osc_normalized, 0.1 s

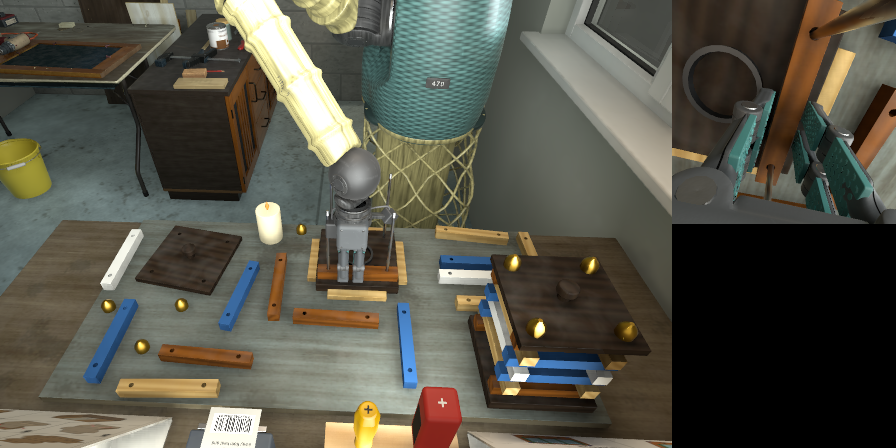R 693 -181 887, 0 0 -100, 100 6 0, 29. Base. Camera 1261 -151 1514, -74 -8 -67, -11 99 0

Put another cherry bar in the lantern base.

[-0.002, 0.002, 0.084, 0.000, 0.000, 0.000, 0.48, 0.000, 0.000, 0.000]
